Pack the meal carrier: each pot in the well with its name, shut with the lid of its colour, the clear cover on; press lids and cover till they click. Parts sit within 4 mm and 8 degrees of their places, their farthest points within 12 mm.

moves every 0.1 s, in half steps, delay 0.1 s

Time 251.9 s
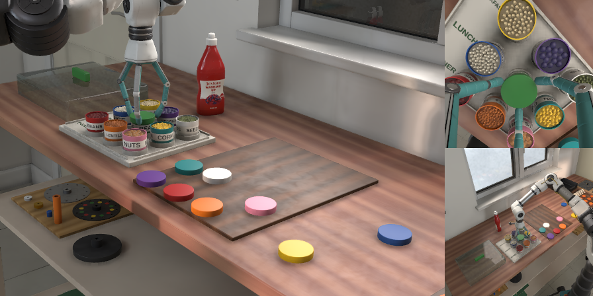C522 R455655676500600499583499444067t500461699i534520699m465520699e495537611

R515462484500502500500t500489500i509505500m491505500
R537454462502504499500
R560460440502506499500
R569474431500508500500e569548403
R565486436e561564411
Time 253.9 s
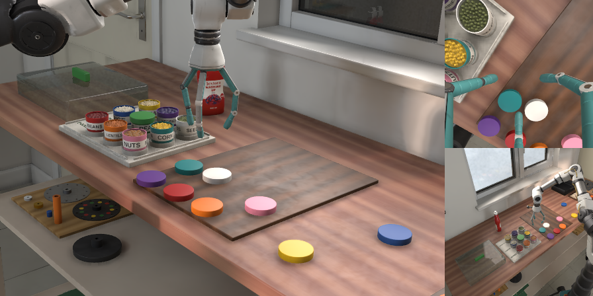C522 R502647634500600499573500432087t500450699i543525699m457525699e509526557

R596500405500508500500
R596500405499508498500
R596500405499508498500
R597500407499510498500
R594500406500510500500
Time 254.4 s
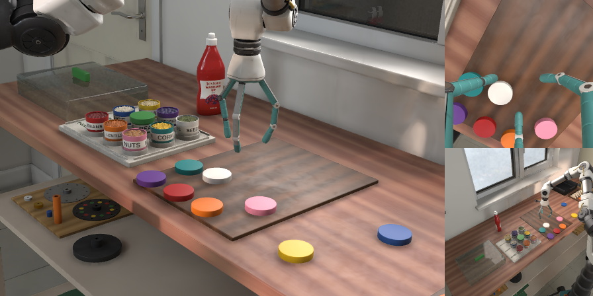C522 R524648614500600499568500427087t500450699i543525699m457525699e506522542

R595502408500510500500
R595502408500508500500
R597502407499508498500
R595502408499508498500
R594502408499510498500
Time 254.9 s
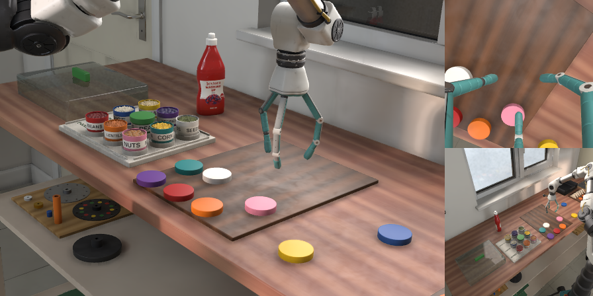C522 R546649595499600500563500422087t500450699i543525699m457525699e505525531

R595502408499510498500
R595502408499510498500
R595502408499510498500
R595502408499508498500
R594504410499508498500
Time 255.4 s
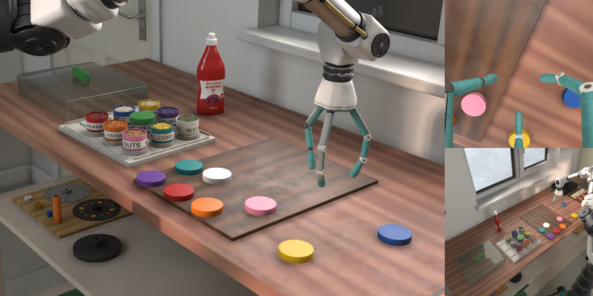C522 R567650575500600500557500418087t500450699i543525699m457525699e506532524

R594508410499508498500
R592514414499510498500
R585528419499510498500e530594508
R573544430499510498500
R548554452499508498500
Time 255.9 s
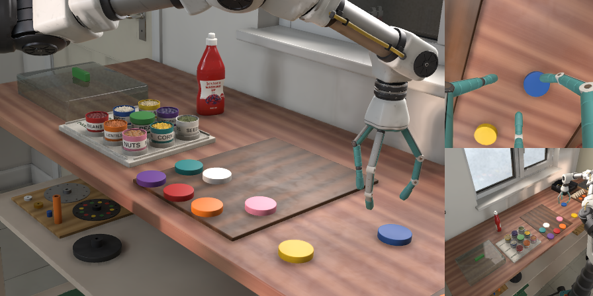C522 R590655554499600500551500414087t500450699i543525699m457525699e511547523

R525550474499508498500
R507532492
hold
hold
hold
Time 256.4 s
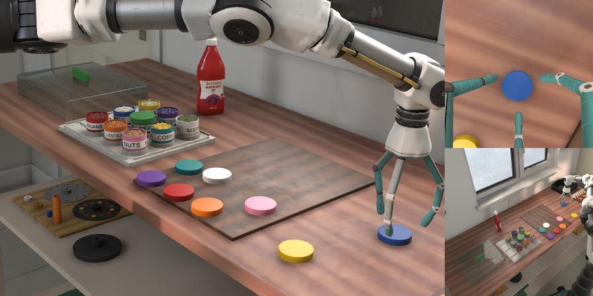C522 R594662551500600500548500412087t500450699i543525699m457525699e513554525

R495514503t500503500i497498500m503498500
R495528503t500505500i496498500m504498500
R495532503t500505500i496498500m505498500
R495524503t500505500i496498500m504498500
Rt500505500i496498500m504498500
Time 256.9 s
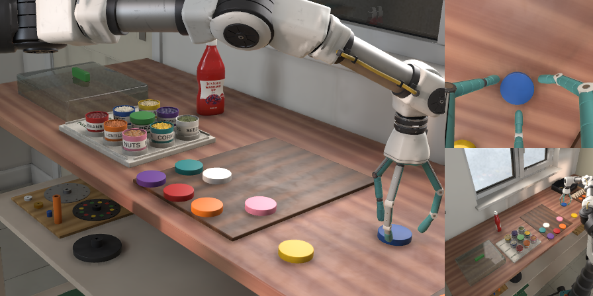C522 R594667551500600500548500412078t500455699i539523699m461523699e513557525

R494502501t500505500i496498500m504497500
Rt500505500i496498500m504497500
Rt500505500i496497500m504498500
Rt500505500i496497500m504498500
R496492500t500499500i496498500m499500500
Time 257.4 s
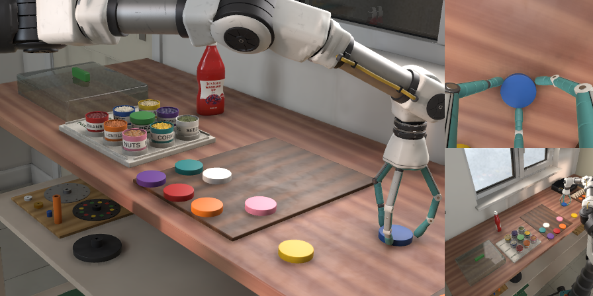C522 R594668551500600500548500412064t500462699i533519699m466520699e513558525

R494476501t500501500i498499500m501498500
R493452503t500506499i494497499m507495499
R481424511t500511498i491495498m513493498
R469404524t500509498i491494498
R446406544i490493498
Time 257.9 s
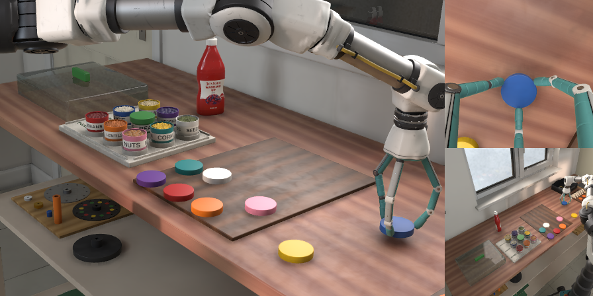C522 R593659552500600500548500412062t500464699i532519699m467519700e511549524

R427422564500498500500
R410450581500496500500
R403472589501496502500i490494498
R398488593501496502500
R398494593501496502500
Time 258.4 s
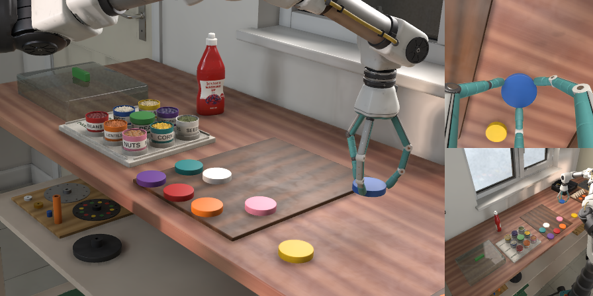C522 R574647568501600500550499413061t500464699i532518699m467520700e506532523

R398496593
R398498593501496502500
R398498593501496502500
R398498593501496502500
R398498593500496500500e508490540
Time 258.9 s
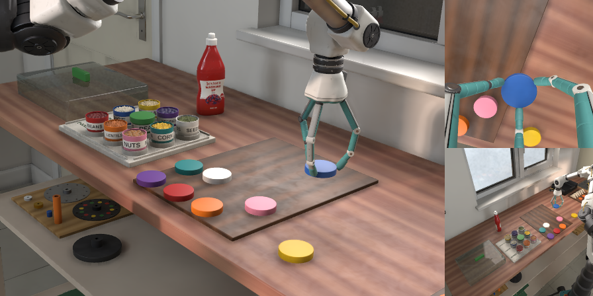C522 R554647586500600500552499415061t500464699i532518699m467520700e504524529

R397500591500496500500e510494544
R398500593501496502500e512496548
R397498591501496502500
R397498591501496502500
R397498591
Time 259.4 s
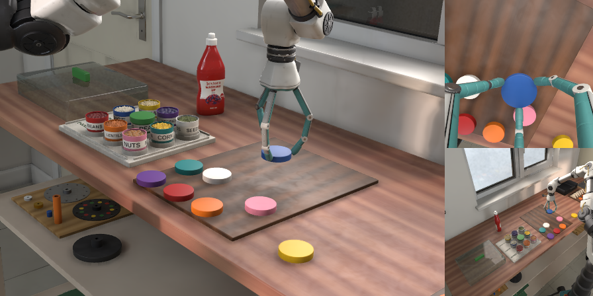C522 R532647606500600500554499416061t500464699i532518699m467520700e505520539

R400498592503496501500
R398498593
R399498591500496500500
R397498591500496500500
R397498591500496500500
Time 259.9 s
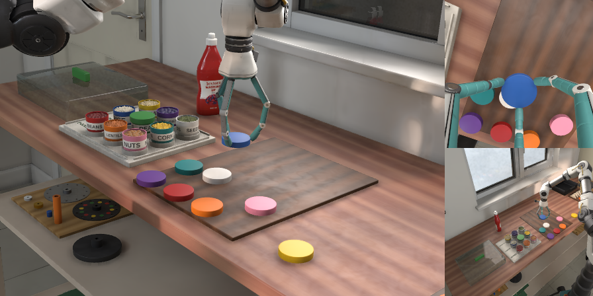C522 R511647626500600500557500418061t500464699i532518699m467520700e507521555

R399498591501496502500
R398498589501496502500
R398498589503496501500
R399498591502496499500
R401498590502496499500
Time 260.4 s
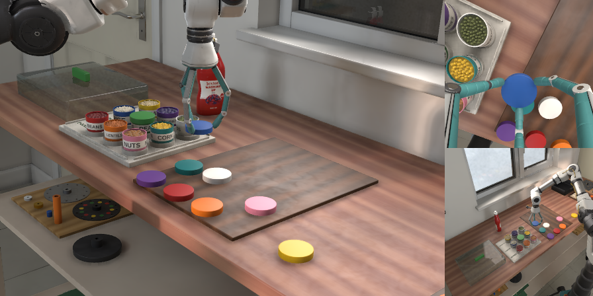C522 R489647645500600500559500419061t500464699i532518699m467520700e510532572

R411498578
R425496565501498502500
R436494557503498501500e486522567
R432494562e457468587
R417494573503496501500
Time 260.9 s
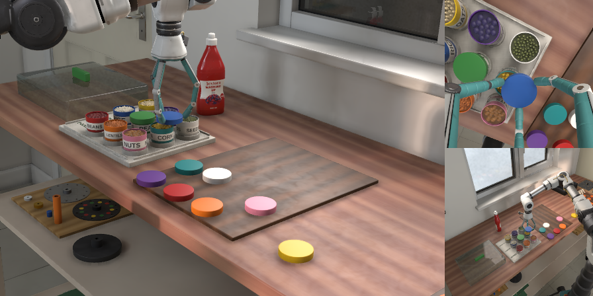C522 R472647661500600500561500421061t500464699i532518699m467520700e508540590

R403496584
R398498589501496502500
R400500588501496502500
R402500583503496501500
R413500573503496501500
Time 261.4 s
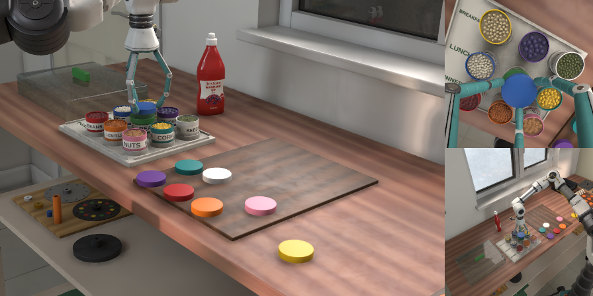C522 R452647679500600499563499422061t500464699i532518699m467520700e489530614

R429498556503496501500t500507500i489495498
R455498535
R476496516
R493496503
hold
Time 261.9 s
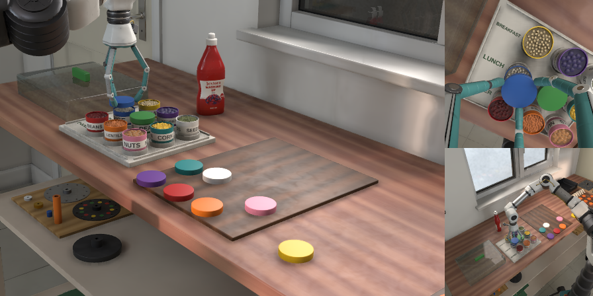C522 R440647689500600500564500424061t500464700i532519699m467519700e480530623

hold
R500498500498498501500
R505504515489500501500
R508510531479500503500
R507516532476500505500i490493498
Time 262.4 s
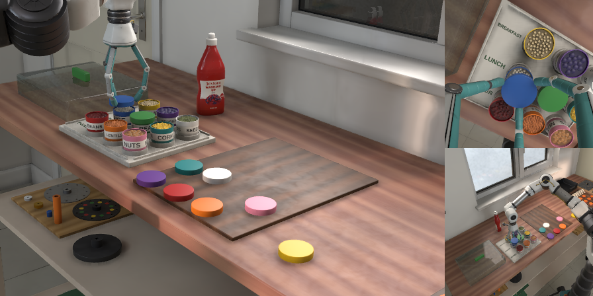C522 R440648691500600497565498424061t500464700i532519699m467519700e478533626

R503518521478500506500
R500516504
R497510495
R497506490
R497504488
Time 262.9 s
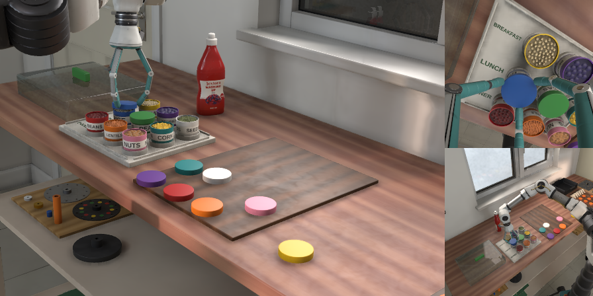C522 R441651694497599485565491424061t500463700i532518699m467519700e475538630

R497504488504500498500
R497504488508500498500
R497504490516500497500
R498504492521500497500
R498508492519500498500
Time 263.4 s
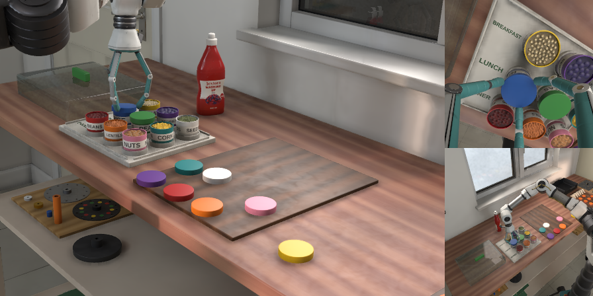C522 R441653692498600493565496424061t500463700i532518699m468519700e478536628

R497508495513500498500
R496508497
hold
hold
hold
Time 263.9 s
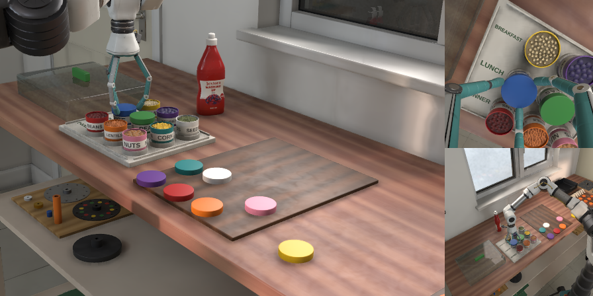C522 R441654692499600499565500424061t500464700i532518699m468519700e479535626

R499502498t500504499i494497499m505497499
Rt500500501i500500501m500500501
Rt500499500i501500500m499500500
Rt500498500i502500500m499500500
R499498498t500498500i502501500m499501500
R500492496502500499500t500497500i502502500m498501500
R503478492t500492500i507504500m493504500
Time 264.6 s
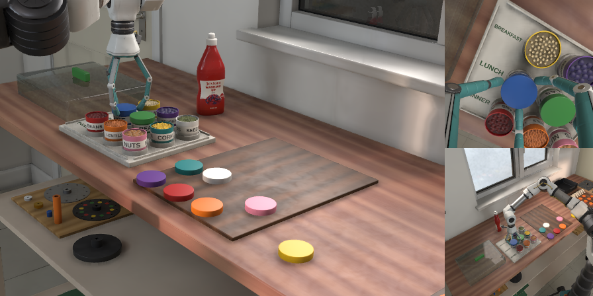C522 R441655692499600498565499424066t500461700i535519700m466521700e479535626

R509464482t500489500i509505500m491505500
R528458458500508500500
R549460432500516500500m497501500
R567472408500524500500i501501500e580496413
R575484397499526498500e586508401
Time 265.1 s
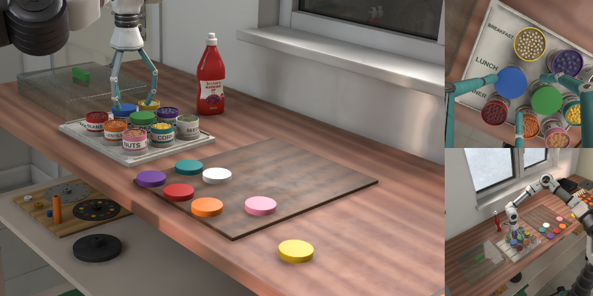C522 R447648685499600499560500420087t500450700i543524700m457525700e488531615

R578494394499526498500
R578498394499526498500
R575500397499526498500
R570502400497524499500e553512397
R570504400497524499500e528478407
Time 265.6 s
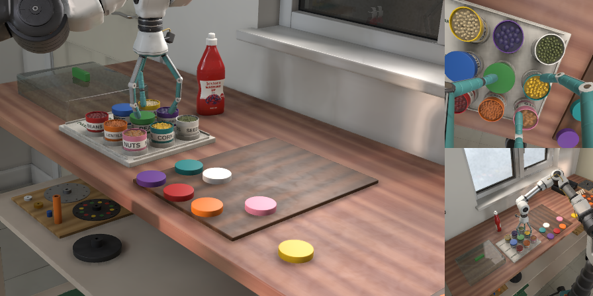C522 R465647663499600500543501410087t500450700i543525700m457525700e506536591

R573502398497524499500e511452408
R576502395499526498500
R579504391499526498500
R579506391499526498500
R579508393499526498500
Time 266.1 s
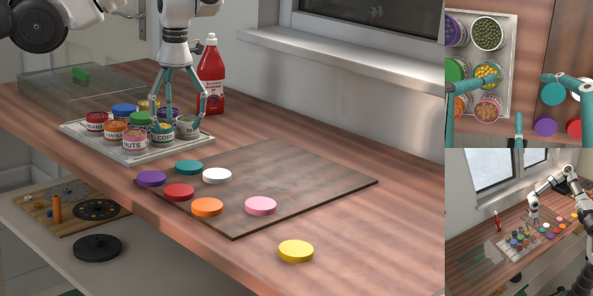C522 R482649642499600500526501403087t500450700i543525700m457525700e507523570

R579510396499526498500
R578514394497526499500
R574524400497526499500
R567536408499526498500
R549544432499526498500
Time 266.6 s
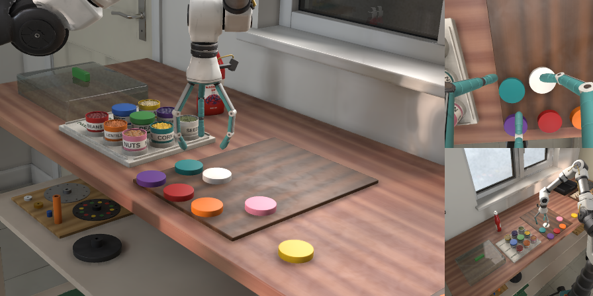C522 R499652620499600500507500400087t500450700i543525700m457525700e504517555

R531546454499526498500
R514534478499520498500
hold
hold
hold
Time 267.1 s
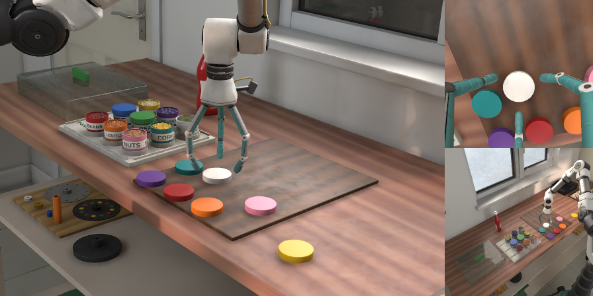C522 R505660612500600500492500400087t500450700i543525700m457525700e505518555

hold
hold
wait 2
R496498502
hold
hold
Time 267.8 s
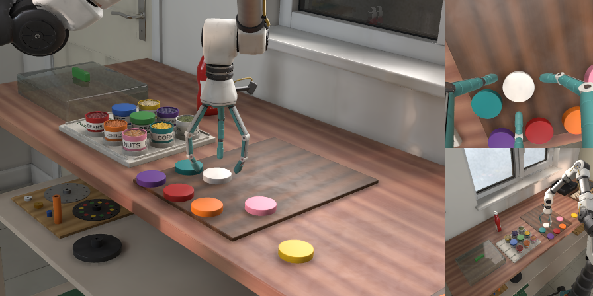C522 R505660613500600500492500400087t500450700i543525700m457525700e505518556

hold
R497514499t500501500i498499500m501499500
R496528497t500505500i496498500m504498500
R496532497i496498500
R497524499t500505500i496498500m504498500
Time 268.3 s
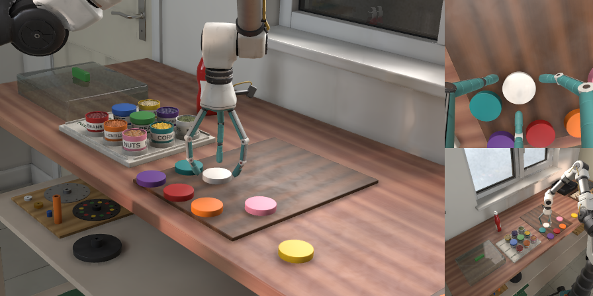C522 R505664613500600500492500400080t500454700i540523700m460523700e506520558

Rt500505500i495498500m504497500
Rt500505500i496498500m504497500
Rt500505500i496497500m505497500
Rt500506500i496497500m505498500
Rt500506500i495497500m505497500
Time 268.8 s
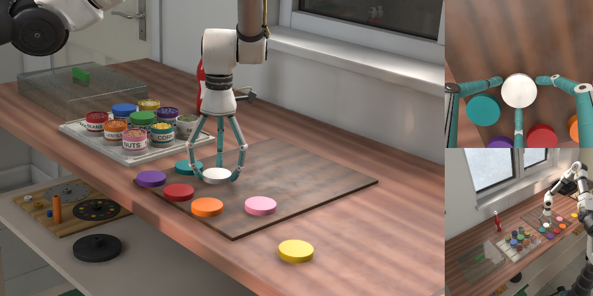C522 R505666613500600500492500400064t500462700i534519700m466519700e507521558

R497494499t500506500i495497500m505497500
R497478499t500503499i496498499m505497499
R496456502t500507498i490494498m510494498
R491428518500502500500t500509498i488493497m512493497
R482412537500506500500t500509498
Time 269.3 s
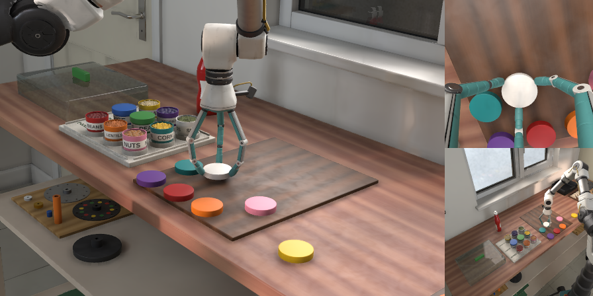C522 R504660613500600500492500400061t500464699i533519700m468519700e505517556

R472416571500512500500
R462434596500518500500
R458460616500522500500
R455480624501524502500
R454492626501526502500
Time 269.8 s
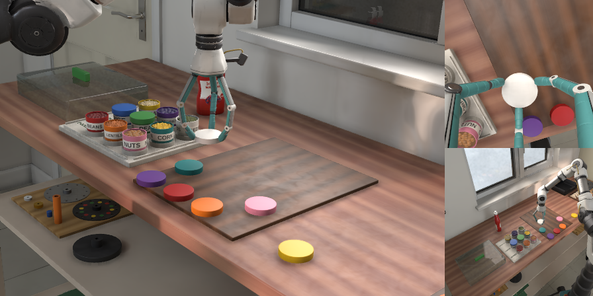C522 R497647633501600499479499402061t500464699i533519700m468519700e503516566

R452496627503526501500
R452498625502526499500
R452498625502524499500e491540606
R453496620502524499500e480532605
R457496614502524499500e471524601
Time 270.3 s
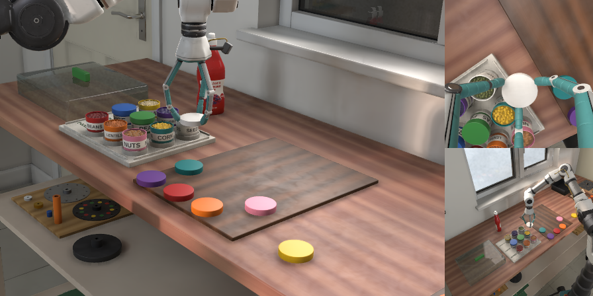C522 R487647661500600499461499408061t500464699i533519700m468519700e501523589

R463496593503526501500e469518584
R469496570503524501500e475514563
R481496540503516501500t500508499m512495498
hold
hold
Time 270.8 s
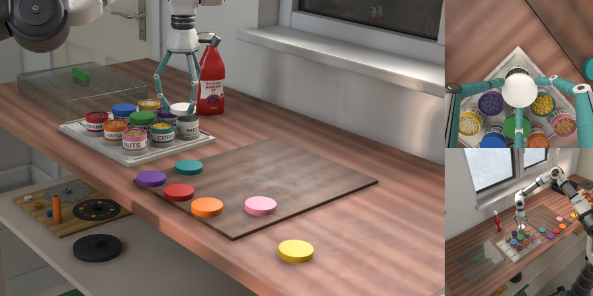C522 R481647676500600499448499415061t500464699i533519700m468519700e495525602

R498498496
hold
hold
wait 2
R499496494i488494498m511493498
hold
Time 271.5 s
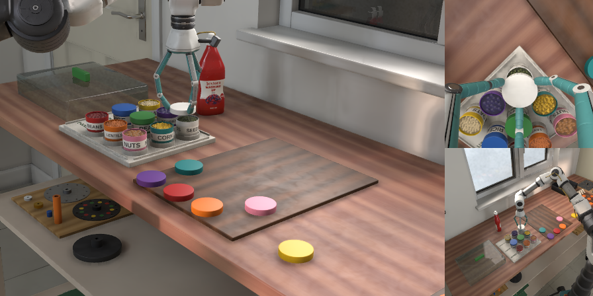C522 R481647676500600500448500415061t500464699i533519700m468519700e496525601

hold
hold
hold
R512504506491500504500
R523512511482500509500
R524518513478500510500
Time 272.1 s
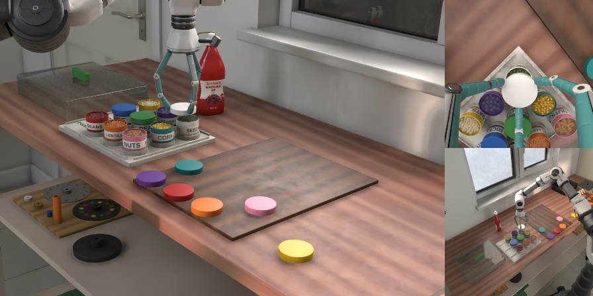C522 R483648676498600495448495415061t500464699i533519700m468519700e495527604

R513520509482500509500
R503516501489500505500
R497510495
R493506490
R492502488
